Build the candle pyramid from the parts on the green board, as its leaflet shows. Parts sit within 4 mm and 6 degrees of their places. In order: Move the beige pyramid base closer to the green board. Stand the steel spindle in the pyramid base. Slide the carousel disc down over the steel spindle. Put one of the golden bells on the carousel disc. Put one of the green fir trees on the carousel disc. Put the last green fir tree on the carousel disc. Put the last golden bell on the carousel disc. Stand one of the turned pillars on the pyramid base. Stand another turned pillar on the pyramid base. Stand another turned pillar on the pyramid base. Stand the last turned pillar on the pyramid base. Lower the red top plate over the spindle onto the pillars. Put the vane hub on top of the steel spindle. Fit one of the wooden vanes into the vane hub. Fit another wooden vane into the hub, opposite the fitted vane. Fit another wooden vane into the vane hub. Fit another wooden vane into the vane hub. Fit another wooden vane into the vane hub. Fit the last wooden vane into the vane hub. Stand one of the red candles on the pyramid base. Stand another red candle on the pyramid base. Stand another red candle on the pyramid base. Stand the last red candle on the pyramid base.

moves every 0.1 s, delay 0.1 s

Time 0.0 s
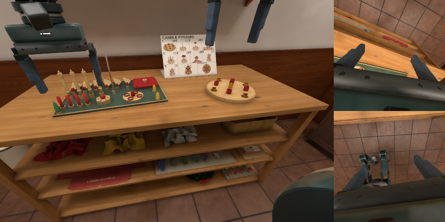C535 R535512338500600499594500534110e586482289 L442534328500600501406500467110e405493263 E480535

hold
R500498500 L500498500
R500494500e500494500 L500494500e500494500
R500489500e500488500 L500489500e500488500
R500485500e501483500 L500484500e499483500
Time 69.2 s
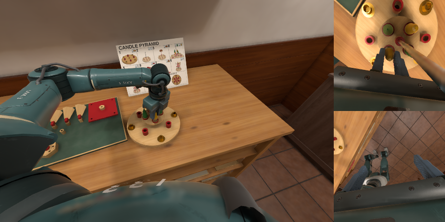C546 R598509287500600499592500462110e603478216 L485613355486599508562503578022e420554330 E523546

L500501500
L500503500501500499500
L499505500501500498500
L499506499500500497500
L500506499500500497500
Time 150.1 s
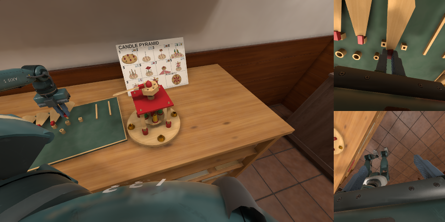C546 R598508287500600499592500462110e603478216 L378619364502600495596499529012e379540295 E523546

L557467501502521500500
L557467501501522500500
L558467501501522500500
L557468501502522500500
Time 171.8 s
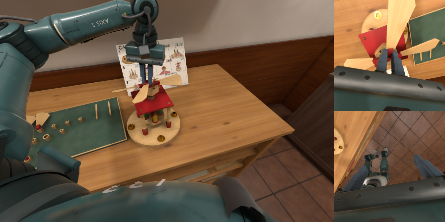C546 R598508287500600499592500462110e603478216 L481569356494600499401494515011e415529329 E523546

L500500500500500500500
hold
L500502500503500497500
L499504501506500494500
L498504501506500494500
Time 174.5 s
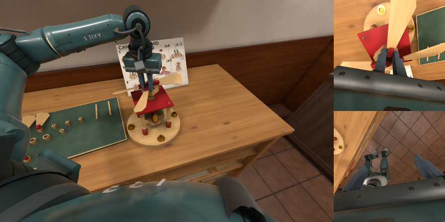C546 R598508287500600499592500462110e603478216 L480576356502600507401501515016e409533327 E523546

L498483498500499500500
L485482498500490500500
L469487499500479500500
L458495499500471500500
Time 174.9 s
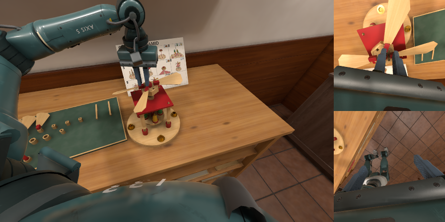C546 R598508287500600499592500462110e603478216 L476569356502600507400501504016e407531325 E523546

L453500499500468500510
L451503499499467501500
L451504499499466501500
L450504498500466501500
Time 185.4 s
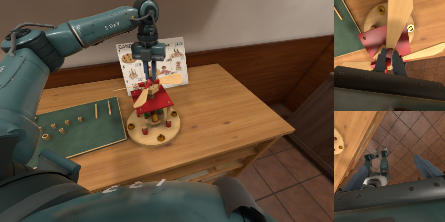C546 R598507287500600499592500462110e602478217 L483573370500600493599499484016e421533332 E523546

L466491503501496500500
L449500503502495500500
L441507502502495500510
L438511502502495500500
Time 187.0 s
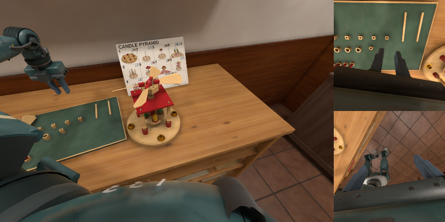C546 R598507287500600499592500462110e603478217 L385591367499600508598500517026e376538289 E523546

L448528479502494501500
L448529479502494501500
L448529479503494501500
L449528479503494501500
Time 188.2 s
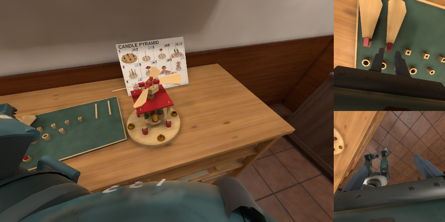C546 R598507287500600499592500462110e603478217 L330621345493598516593500537026e372540276 E523546

L500500500
hold
Le500505499
Le500508495
Le500510494
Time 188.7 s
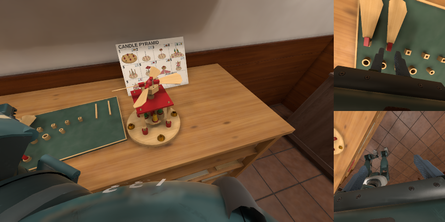C546 R598507287500600499592500462110e602478217 L330621345493598516593500538026e372540276 E523546

Le500513494
L501501501e500512497
Le501512495
Le501513496
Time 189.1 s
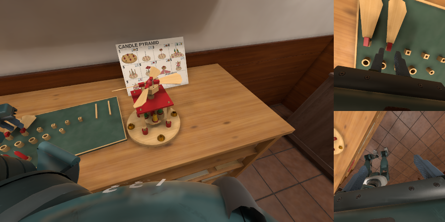C546 R598508287500600499592500462110e603478217 L330621345493598517593500538026e372545274 E523546

Le501514497
Le502514497
L500500500e503517497
Le503515499
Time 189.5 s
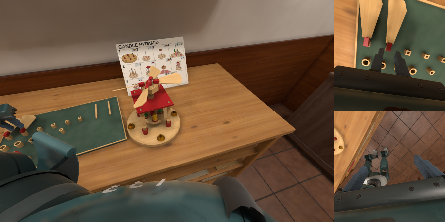C546 R598507287500600499592500462110e602478217 L330621345493598516592500538026e372552272 E523546

L500500501e504516500
Le505517500
hold
Le502506500
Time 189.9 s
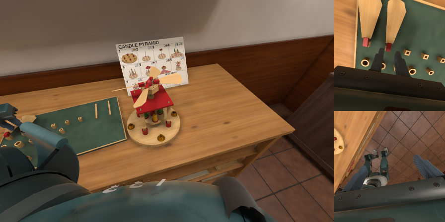C546 R598507287500600499592500462110e602478217 L330621345493598516592500538026e374559272 E523546

L500500500500501500500
hold
hold
L498508501501500501500
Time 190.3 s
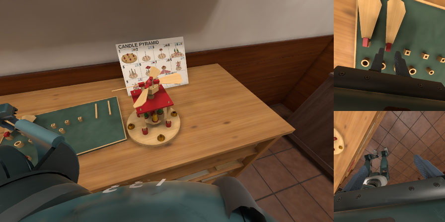C546 R598507287500600499592500462110e602478217 L330621345494598516593500537026e374560272 E523546

L496516503
L497517503
L499514503
L500509501
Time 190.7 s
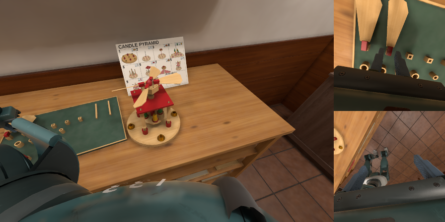C546 R598507287500600499592500462110e603478217 L329626346493598517593500537026e375561274 E523546

L500503501
hold
hold
L500500500500500500482
hold
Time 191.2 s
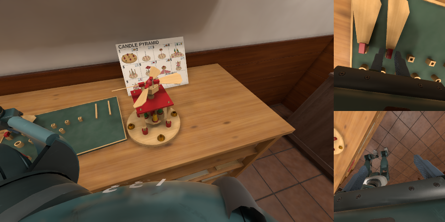C546 R598507287500600499592500462110e602478217 L329628346493598517593500537026e375562276 E523546

hold
hold
hold
hold
L500500500500500500495
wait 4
L500489501
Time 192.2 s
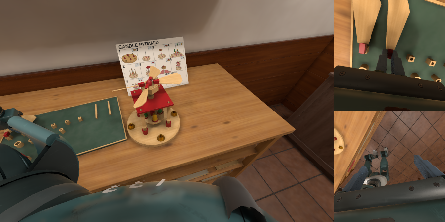C546 R598507287500600499592500462110e602478217 L329628346493598517593500537011e375562276 E523546

L500478501
L503468501500503500500e497494494
L511463502500508500500e497496491
L528462503500516500500e497499486
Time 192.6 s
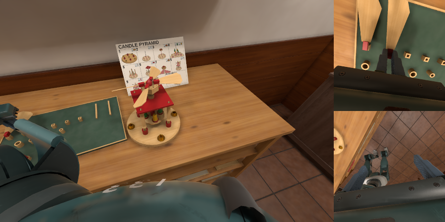C546 R598507287500600499592500462110e602478217 L330620347493598518593500536011e374559274 E523546

L544463504500523499500
L552465505501526498500
L556467505501528498500e499500493
L556468505500528499500e500500499
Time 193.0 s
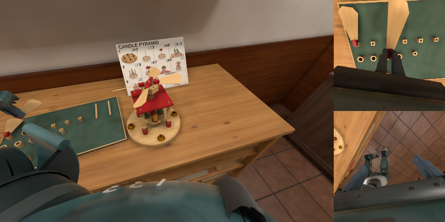C546 R598507287500600499592500462110e602478217 L347603348499598520600500505011e373559267 E523546

L557467505500528498500e500498505
L556467505500527498500e499493509
L556467505500527498500e499490512
L556467505500528498500e500489517
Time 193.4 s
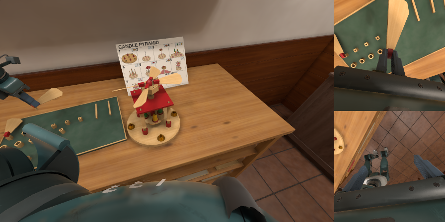C546 R598507287500600499592500462110e602478217 L371589350508598519593499464011e373558268 E523546

L557467505500528498500e501487521
L556469505501528498500e502484524
L556470504501528498500e503480526
L559474504500528498500
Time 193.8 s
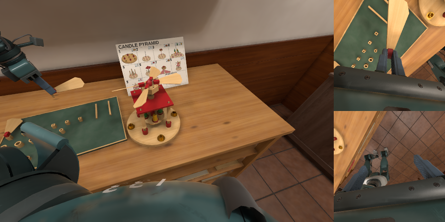C546 R598508287500600499592500462110e602478217 L395574352517598514570498429011e373552277 E523546

L561480504499528498500
L563488504499528498500
L563494504500527498500
L563496504500527498500
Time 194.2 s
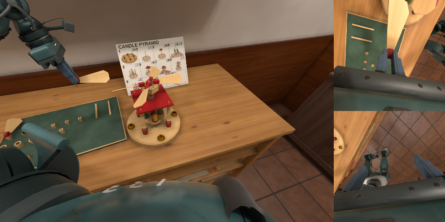C546 R598507287500600499592500462110e602478217 L422565354523597505534497406011e376540290 E523546

L563497505499528498500
L563497505499528498500e530465537
L563497505499527498500e535466536
L561496505500526498500
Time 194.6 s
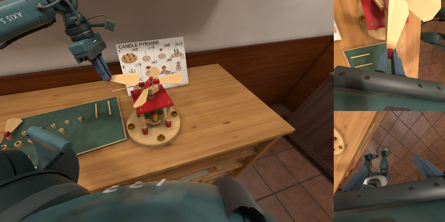C546 R598507287500600499592500462110e602478217 L451564356524597493492495400011e387526306 E523546

L561498505500526498500
L557502505500526498500
L551507504499523499500
L535512503500517499500
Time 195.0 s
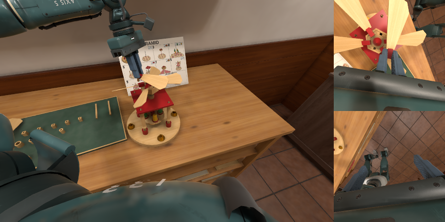C546 R598507287500600499592500462110e602478217 L477563357521596483452495412011e406516321 E523546

L518514502500510499500
L506509501500504499500
hold
hold
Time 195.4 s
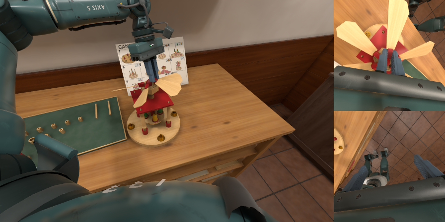C546 R598507287500600499592500462110e603478217 L488568358518596479438495422011e416517327 E523546

L499500500501500501500
L499501500503501505500
L500501500505501508500
L501502500505501506500
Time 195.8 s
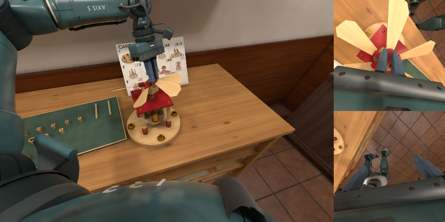C546 R598507287500600499592500462110e603478217 L487568358515597481437495422011e417516327 E523546

L500505500503501504500
L499506500501500502500
L500506500e501498500
L500506500
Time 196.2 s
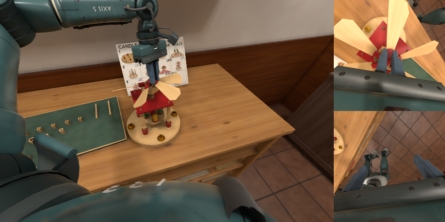C546 R598507287500600499592500462110e603478217 L488570358508599486437494423011e418515327 E523546

L501505500500499500500
L501506500
L500506500
L500506500
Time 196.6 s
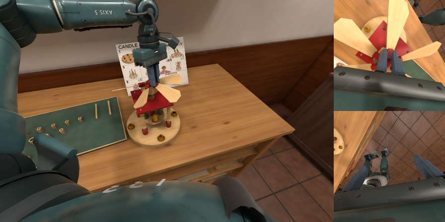C546 R598508287500600499592500462110e603478217 L488572358508599486438494422011e419515328 E523546

L500504500
hold
hold
hold
L499501500500500498500
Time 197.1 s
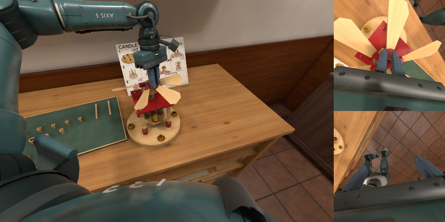C546 R598508287500600499592500462110e603478217 L488574358508599486438494422011e419516328 E523546

L499501500500500496500
L499501500501500495500
L500500500501500495500
L500501500500500496500
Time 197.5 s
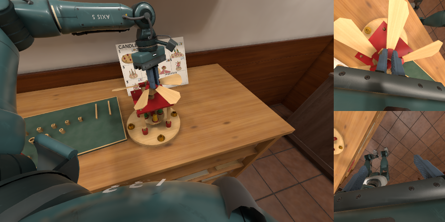C546 R598508287500600499592500462110e603478217 L488574358513598486437497422011e416517327 E523546

L500503500
hold
L500500500
hold
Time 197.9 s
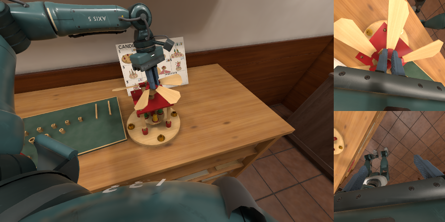C546 R598508287500600499592500462110e603478217 L488575358517598486437500422011e414518327 E523546

hold
hold
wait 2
L500500500500500500510
L500500500500500500505
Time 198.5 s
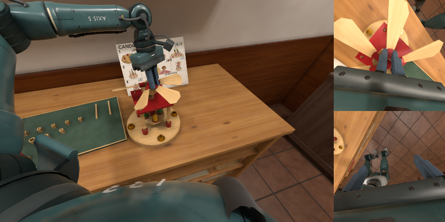C546 R598508287500600499592500462110e603478217 L488575358516598486437499422011e414518326 E523546

hold
hold
hold
L499493501
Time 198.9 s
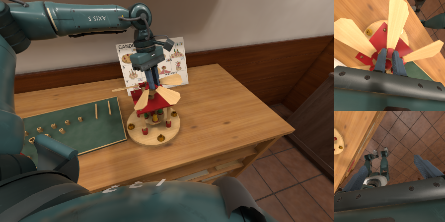C546 R598508287500600499592500462110e603478217 L488575358516598486437499422016e414518326 E523546

L497484503
L490475503500496500500
L481471503500491499500
L465481503500484499500
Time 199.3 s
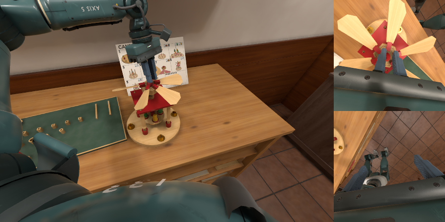C546 R598508287500600499592500462110e602478217 L484567359517598487441500419016e413516325 E523546

L447497503500477499510
L438508503500473498500
L436511503500473498500
L437512503500474498500
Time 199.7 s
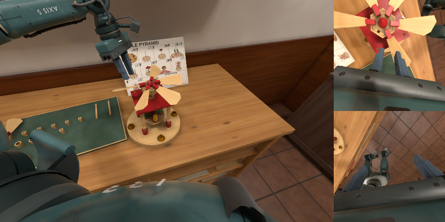C546 R598508287500600499592500462110e603478217 L461565361524597495473501404026e396521315 E523546

L438512504500474498500
L437513504500473499500
L436513504500473499500
L437513503500474499500
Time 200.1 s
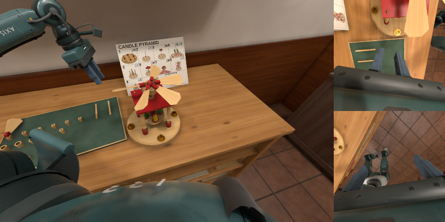C546 R598508287500600499592500462110e603478217 L433571362527596505514501401026e381534298 E523546

L436514502500474499500e487525469
L437515500501473499500e490526470
L437517498501473499500e492524470
L439520495501473499500e495523472
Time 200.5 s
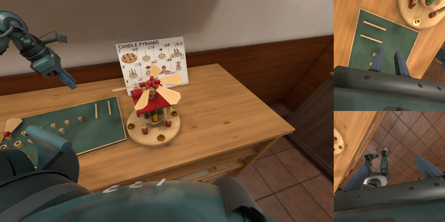C546 R598507287500600499593500462110e602478217 L404577363526595517553501415026e374545284 E523546

L440523492501473499500
L441525489502473499500
L442527485502474500500
L443529483502474500500e501518473
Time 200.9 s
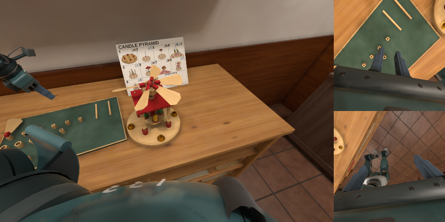C546 R598508287500600499592500462110e603478217 L377588358519594528583501444026e373554271 E523546

L444529482502473500500e502516476
L444530481502473500500e503514479
L444530481502474501500e503512484
L444530481502474500500e503510489
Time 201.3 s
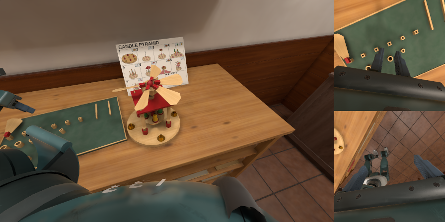C546 R598508287500600499593500462110e603478217 L352602350506593536598501481026e373561261 E523546

L445530481502474500500e503508494
L446529482502474500500e503507499
L447528482502475500500e502506505
L459521486502481501500
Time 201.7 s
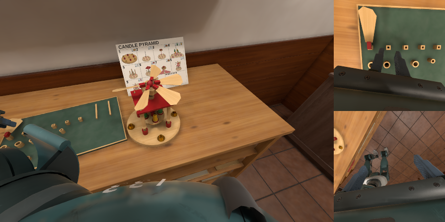C546 R598508287500600499592500462110e603478217 L327615341492592538598500521026e375565258 E523546

L472514490501487501500
L486506496500493501500
L495502500
L499500501
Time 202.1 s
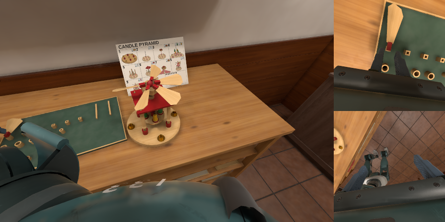C546 R598508287500600499592500462110e603478217 L317621337485592537593500538026e375566260 E523546

hold
hold
hold
L499508504
L497516507
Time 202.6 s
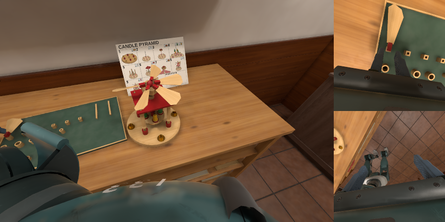C546 R598508287500600499592500462110e603478217 L316621338485592537593500538026e375565261 E523546

L497518508
L497516506
L498508504501500500500
L500503501
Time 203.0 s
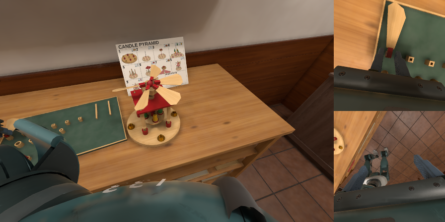C546 R598508287500600499592500462110e603478217 L315628340485592537593500538026e376566266 E523546

hold
hold
hold
L500500500500500500482
hold
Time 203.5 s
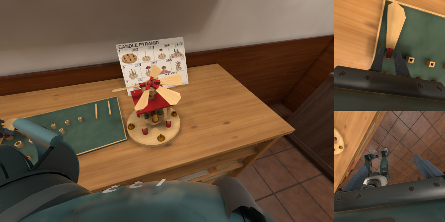C546 R598508287500600499592500462110e603478217 L315628341485591538593500538025e376567267 E523546

hold
hold
hold
hold
L500500500500500500495
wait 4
L500489501
